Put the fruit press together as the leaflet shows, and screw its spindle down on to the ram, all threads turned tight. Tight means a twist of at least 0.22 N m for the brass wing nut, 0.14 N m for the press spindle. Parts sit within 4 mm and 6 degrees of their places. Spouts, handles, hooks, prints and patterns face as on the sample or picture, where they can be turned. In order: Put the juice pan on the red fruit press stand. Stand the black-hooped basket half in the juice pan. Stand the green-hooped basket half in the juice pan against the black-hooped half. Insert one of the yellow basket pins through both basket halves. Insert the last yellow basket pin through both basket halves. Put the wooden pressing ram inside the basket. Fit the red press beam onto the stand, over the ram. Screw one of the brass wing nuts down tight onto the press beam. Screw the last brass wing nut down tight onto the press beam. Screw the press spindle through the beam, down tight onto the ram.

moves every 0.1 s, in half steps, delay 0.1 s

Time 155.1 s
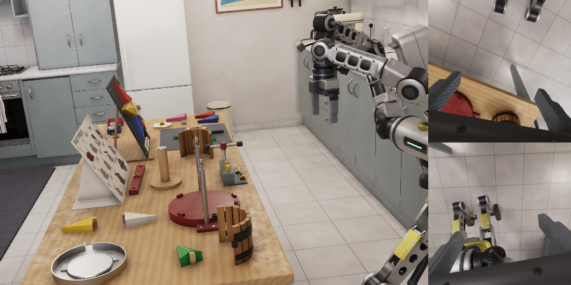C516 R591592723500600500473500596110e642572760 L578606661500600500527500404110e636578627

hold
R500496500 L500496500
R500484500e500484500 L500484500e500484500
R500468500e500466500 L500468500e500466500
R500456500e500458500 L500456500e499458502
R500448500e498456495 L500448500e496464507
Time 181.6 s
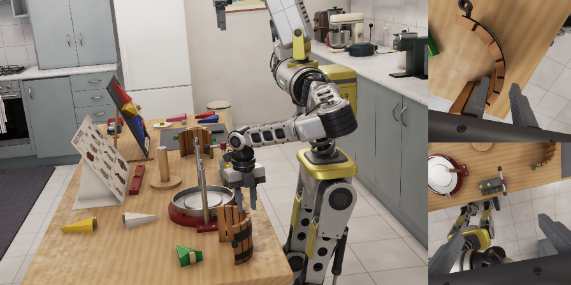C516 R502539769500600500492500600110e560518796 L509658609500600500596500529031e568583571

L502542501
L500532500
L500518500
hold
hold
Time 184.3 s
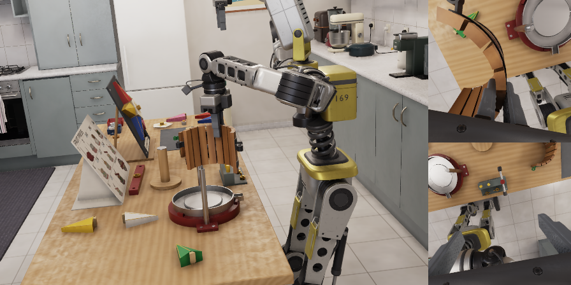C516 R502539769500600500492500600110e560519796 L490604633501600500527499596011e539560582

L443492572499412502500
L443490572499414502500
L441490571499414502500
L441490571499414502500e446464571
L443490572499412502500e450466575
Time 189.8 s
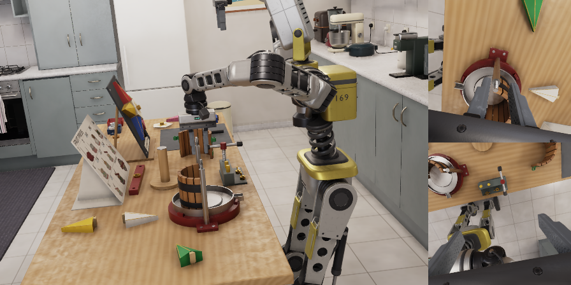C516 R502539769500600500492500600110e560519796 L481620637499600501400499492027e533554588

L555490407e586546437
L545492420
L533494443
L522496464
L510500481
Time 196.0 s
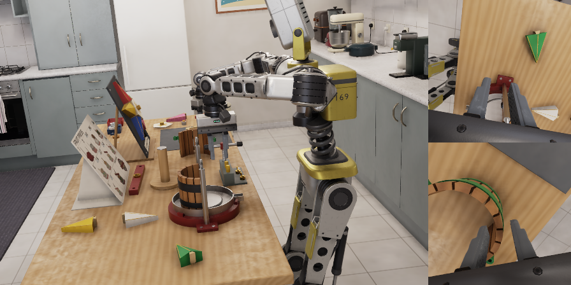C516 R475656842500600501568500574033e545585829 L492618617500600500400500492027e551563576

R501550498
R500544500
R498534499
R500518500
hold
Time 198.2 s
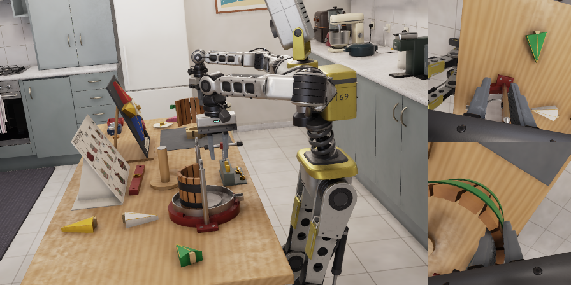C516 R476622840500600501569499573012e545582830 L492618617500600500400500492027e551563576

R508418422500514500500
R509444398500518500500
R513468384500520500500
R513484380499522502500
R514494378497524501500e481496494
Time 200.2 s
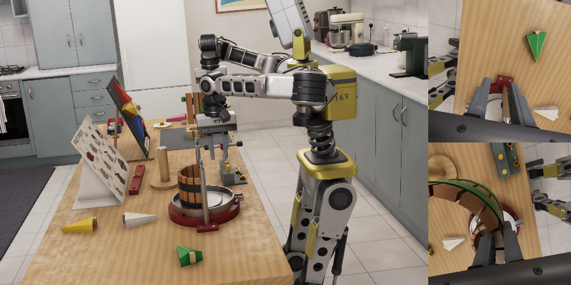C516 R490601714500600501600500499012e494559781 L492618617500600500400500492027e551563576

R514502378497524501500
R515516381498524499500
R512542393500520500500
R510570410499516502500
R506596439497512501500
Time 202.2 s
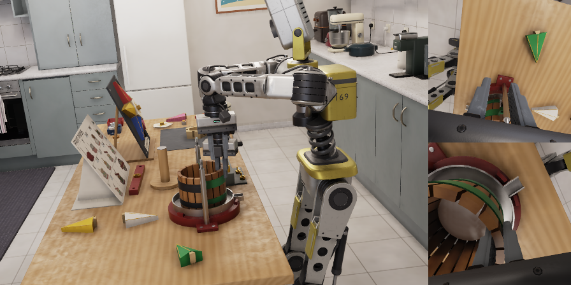C516 R493656676500600500597500474012e487582746 L492618617500600500400500492027e551563576

R497512501
R498506499
R500504500
hold
hold
R499506502500502500515
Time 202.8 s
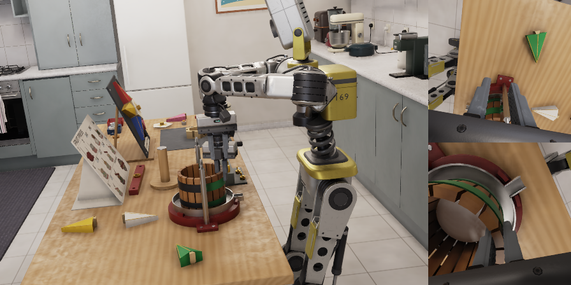C516 R492657676500600501597500474012e487583745 L492618617500600500400500492027e551563576

hold
hold
hold
hold
hold
R501500498500498500473
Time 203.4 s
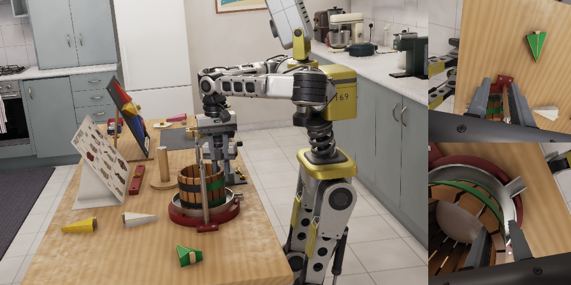C516 R492658676500600501596500473027e487584745 L492618617500600500400500492027e551563576

hold
R500500500
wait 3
R498498499
R498498499500502500500
R498496499502504501500
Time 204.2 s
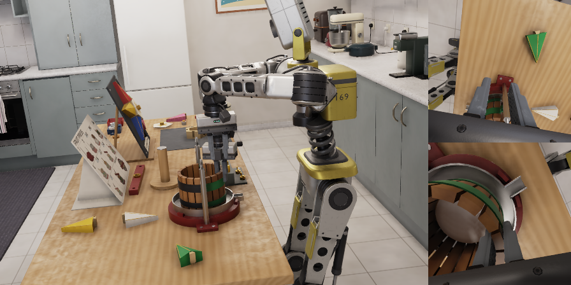C516 R492658676500600500597500474012e487584745 L492618617500600500400500492027e551563576

R497496496502504501500
R497498496
R498500499499502502500
hold
R499500502500500500500
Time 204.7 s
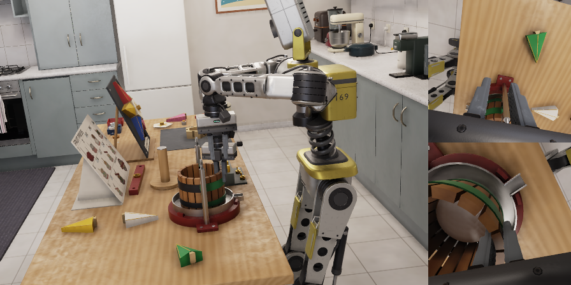C516 R492658675500600500596500472012e487584745 L492618617500600500400500492027e551563576

hold
hold
R500500500502500501515
hold
hold
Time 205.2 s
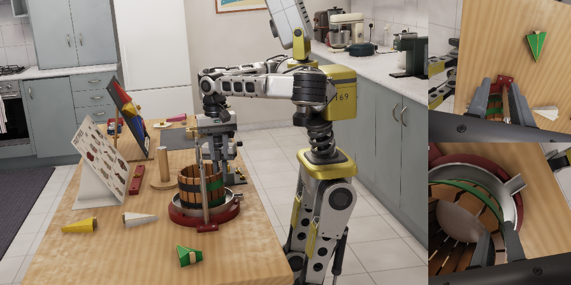C516 R492658676500600501596500472027e487584744 L492618617500600500400500492027e551563576

hold
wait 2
R500482500
R502464501
R500446504
R501440512498496499500e498462520
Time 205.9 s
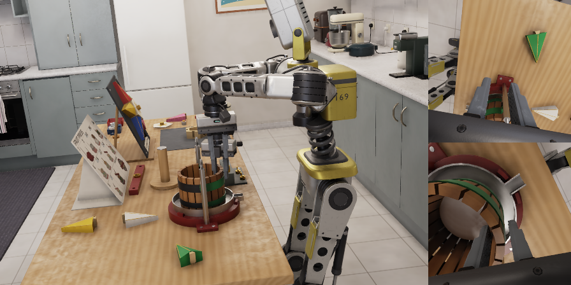C516 R492653676500600501596501472027e487580746 L492618617500600500400500492027e551563576

R504456534496490498500e497466544
R506478560495484497500e496480571
R508490586494476499500e500492598
R510496603494470499500
R511498610492470498500
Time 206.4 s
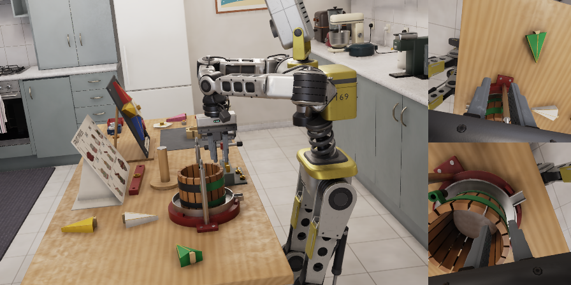C516 R493644692501600496599499487027e487575767 L492618617500600500400500492027e551563576

R510498612492470498503
R510500612492468498500
R510500612491468500500
R512500613491468500500e579504620
R512502609493470501500
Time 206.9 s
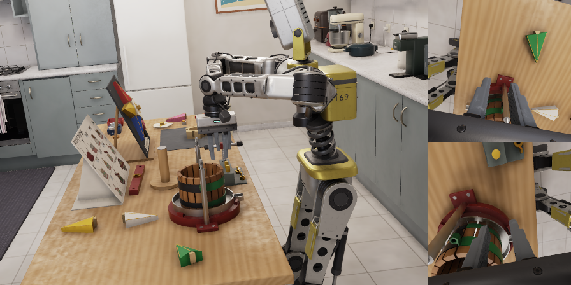C516 R496644719503599489599498514030e498577797 L492618617500600500400500492027e551563576

R507518588493476501500
R506542565496482500500
R503564536498490499500
R500574513
R498562504
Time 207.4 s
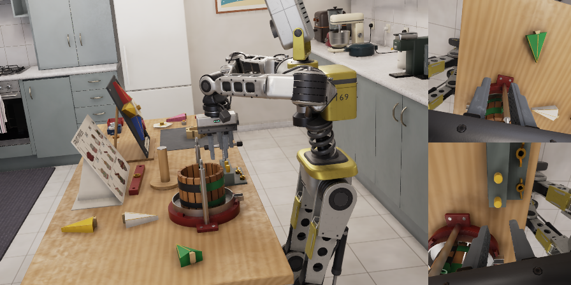C516 R498654741506598483594500534030e516583816 L492618617500600500400500492027e551563576

R500540500
R500518500502500501500
hold
R500500500500500500500
hold
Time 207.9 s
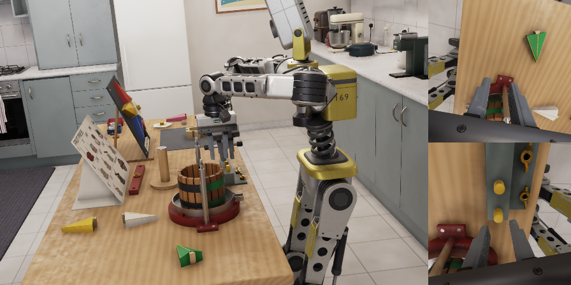C516 R498662741506599484594500534030e515586815 L492618617500600500400500492027e551563576

R500502500
R498518499
R498536499e493508496
R500542500e490508493
R500536500
R500522500
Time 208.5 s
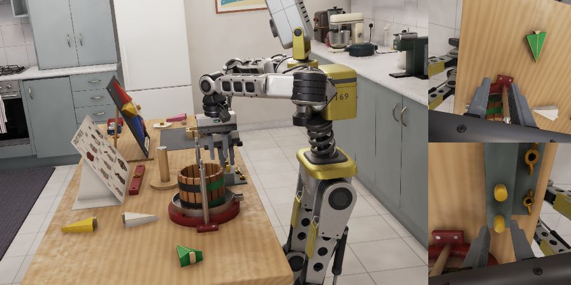C516 R498670741506599484594500534030e513588813 L492618617500600500400500492027e551562576

hold
hold
R500500500498500499470
R500500500
hold
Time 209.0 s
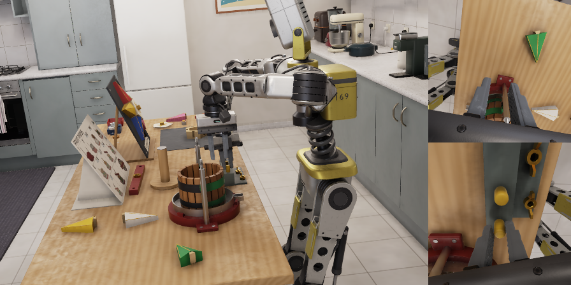C516 R498671741506598483594500534015e513589813 L492618617500600500400500492027e551562576

hold
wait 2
R500480500
R500458500
R500430500
R499408497
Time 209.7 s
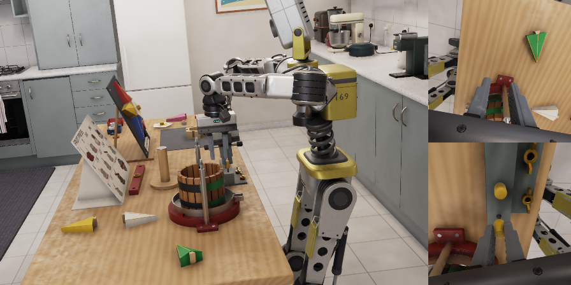C516 R498662741506598483594500534015e515585815 L492618617500600500400500492027e551562576

R498392487
R494388474500502500500
R487400448500504500500e460450460
R479418421500506500500
R473448399501510498500
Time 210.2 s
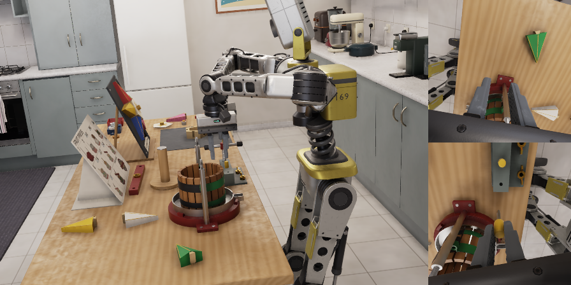C516 R495634730505598483595500531015e508573809 L492618617500600500400500492027e551562576

R471474385500510500500
R470490379499510502500
R469498381499512502500e445488384
R469502381499512502500e456492383
R469502381497510501500e468496383
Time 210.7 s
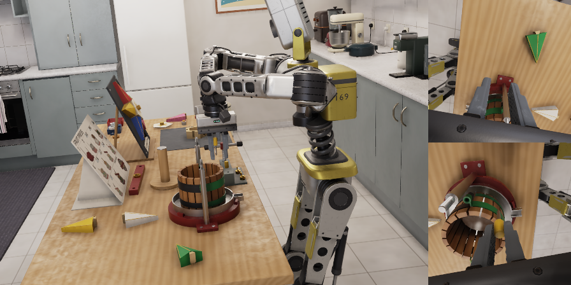C516 R487631697504599484598500521015e490569777 L492618617500600500400500492027e551563576

R467502380497510501500e479502384
R467502380499512502500
R470500384499512502500
R469502393499510502500
R475510416497506501500
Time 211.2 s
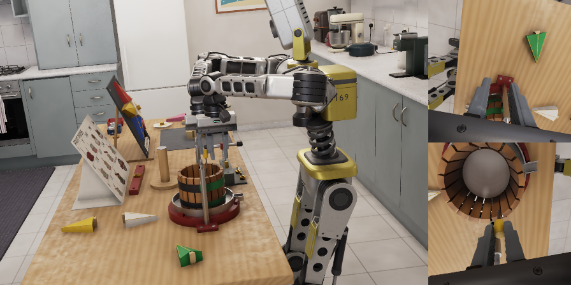C516 R479631665502599484599500511015e488571745 L492618617500600500400500492027e551563576

R482518440497504501500
R488526471499504502500
R493532492
R498522499
hold
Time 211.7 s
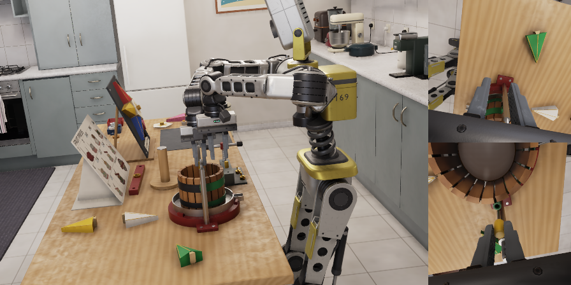C516 R476637657501598483600500508015e489575736 L492618617500600500400500492027e551563576

hold
R499500502
hold
hold
R497512501
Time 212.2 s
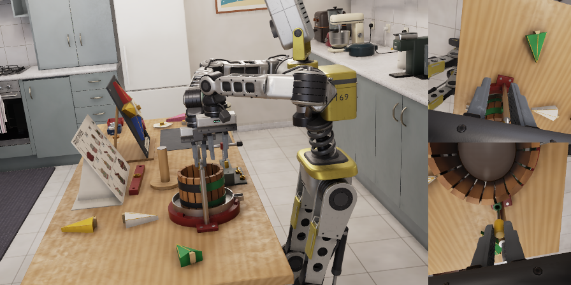C516 R476637657501598483600500508015e489575737 L492618617500600500400500492027e551563576

R497524501
R498530499
R498532499
R500532500
R500532500
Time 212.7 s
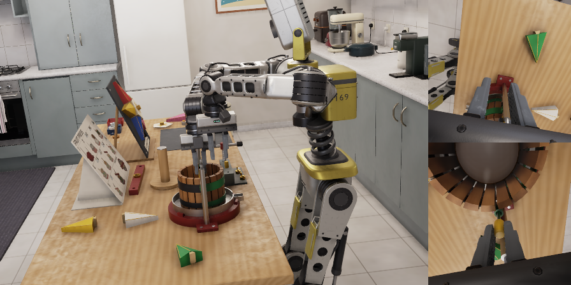C516 R476645657501599483600500508015e489579736 L492618617500600500400500492027e551563576

R500530500
R499524502
R500514500
R500504500
hold
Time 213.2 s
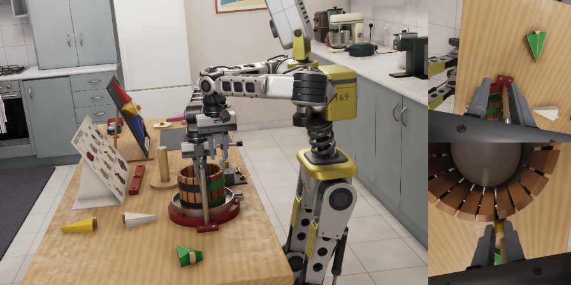C516 R476650657501598483600500508015e489582736 L492618617500600500400500492027e551563576

hold
R500500500500500500512
hold
hold
R500500500
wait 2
R500482500
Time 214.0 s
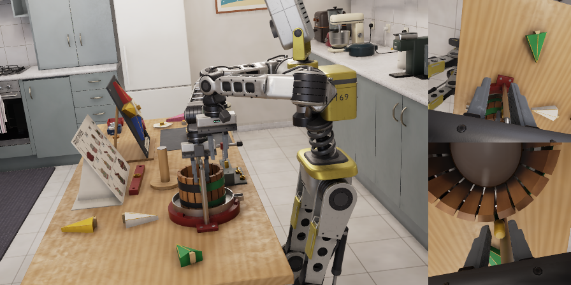C516 R476650657501598483600500508027e489582736 L492618617500600500400500492027e551563576

R500464504
R504460522503502499500
R511468547505506498500
R516482579506512497500
R521496604510516494500
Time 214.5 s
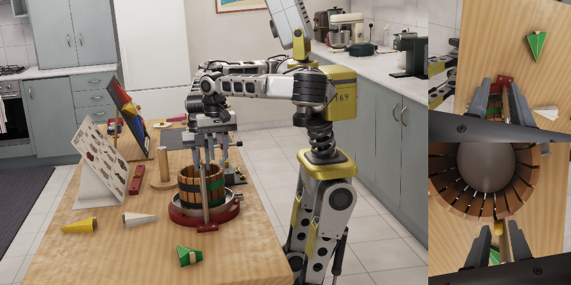C516 R477642664501599485600499505027e488577741 L492618617500600500400500492027e551563576

R525504618513518493500
R527504622514520496503e502474592
R527504623514520496500
R527504623514518496500
R527504626515518497500
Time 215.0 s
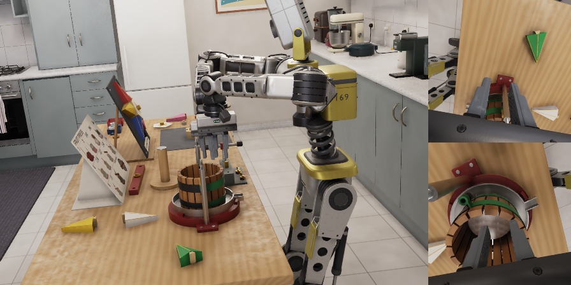C516 R484643697504600495599496487030e488571767 L492618617500600500400500492027e551563576

R526502625515520497500
R527504623515520497500
R526504625515518497500e545490590
R526504625514518499500e554492590
R526506621514518499500e560498587
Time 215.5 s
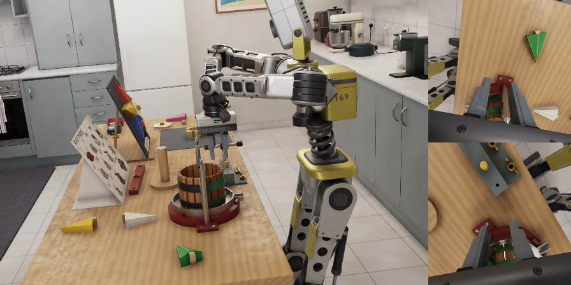C516 R493643735506599509594497467030e500568798 L492618617500600500400500492027e551563576

R523520605513516500500
R518538585512514499500
R511562551507508499500
R504578522
R501566507
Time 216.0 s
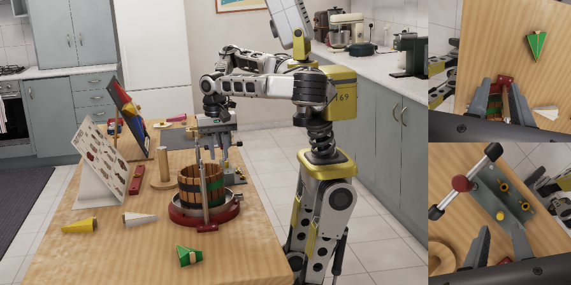C516 R497656753507599516591500458030e509574810 L492618617500600500400500492027e551563576

R500544500
R500520500
R500506500
hold
hold
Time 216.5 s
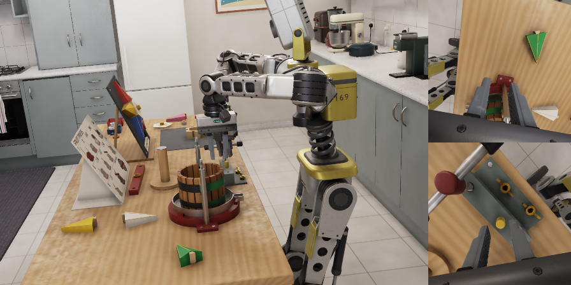C516 R497662754507598516591500458030e508577809 L492618617500600500400500492027e551563576

R499518497500502500500
R499536497
R499542497e484514483
R500536500
R500520500
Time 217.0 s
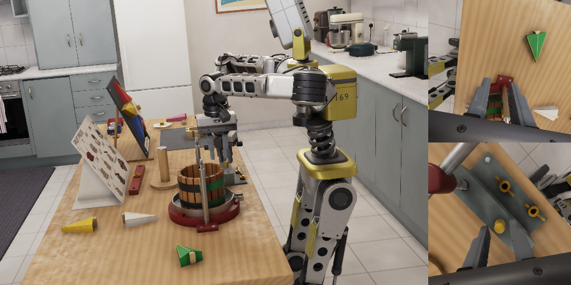C516 R497670753507598516590500457030e505580806 L492618617500600500400500492027e551562576

R500506500
hold
R500500500500500500471
hold
hold
hold
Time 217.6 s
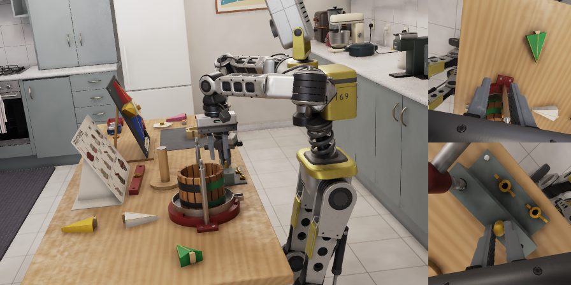C516 R497671753507598516590500457015e505581806 L492618617500600500400500492027e551562576

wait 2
R500484500
R500464500
R501446498
R499438493
R496446473500498500500
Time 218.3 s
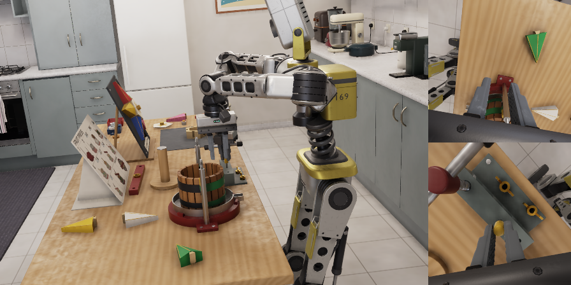C516 R497662753507599515590500457015e507576808 L492618617500600500400500492027e551562576

R491456450500496500500
R485456426500492500500
R480450410500490500500e449470418
R478448402500488500500e452470413
R476448401500484500500e460472410
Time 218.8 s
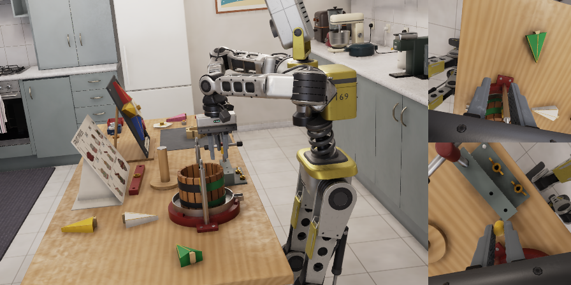C516 R493648735506598516593500463015e496569791 L492618617500600500400500492027e551563576

R471450402498472499500
R465452406498460499500
R453458415500458500500
R438468430499460502500
R435484456499470502500
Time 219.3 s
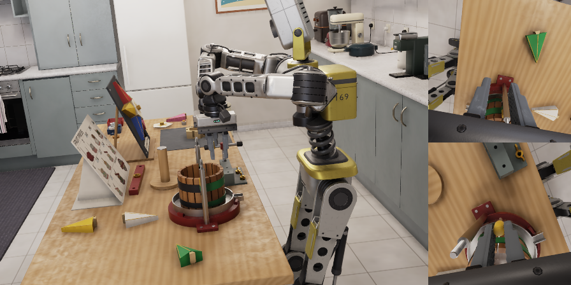C516 R482635709501598517600500494015e489565768 L492618617500600500400500492027e551563576

R442500480500480500500
R463512493500488500500
R483518498
R496514500
hold
